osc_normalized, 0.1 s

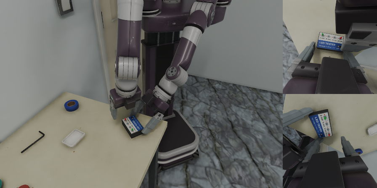R 379 -412 69, -27 -3 -96, 13 -99 0, 72. L 409 -363 24, 9 -70 -71, -99 -13 0, 94. Camera 902 -538 559, -74 28 -61, 36 93 -1

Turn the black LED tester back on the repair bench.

[0.005, 0.002, -0.001, 0.008, -0.016, 0.000, -0.54, 0.001, 0.005, 0.003, 0.000, 0.000, 0.000, -1.00]
